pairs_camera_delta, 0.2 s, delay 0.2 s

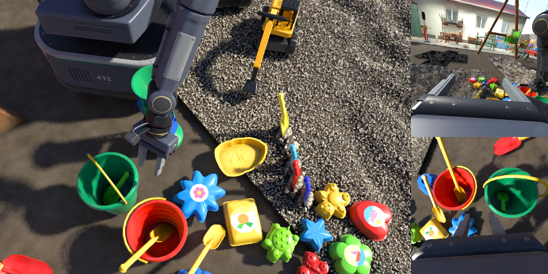R -148 78 894, -22 77 59, -85 -45 27, 42. L 125 -525 918, 51 79 -32, -85 42 -32, 110. Camera 1060, 2 -47 -88

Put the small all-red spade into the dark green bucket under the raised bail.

R: position x=+76 y=+8 z=-2 rotation rx=-1.3 ry=-8.0 rz=-16.0 | L: position x=+0 y=+0 z=+0 rotation rx=-0.1 ry=+0.0 rz=+0.0
